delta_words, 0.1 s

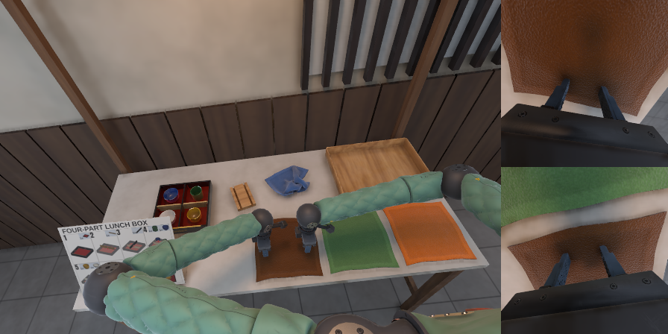R 120 1060 514, 0 100 -1, 6 -1 -100, 56. L -50 1057 504, 0 100 0, 6 0 -100, 55. Base. Camera 1878, -8 74 67, 99 10 0

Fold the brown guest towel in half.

R down 2 away 1 tipaway 0 L down 3 away 1 B500500500
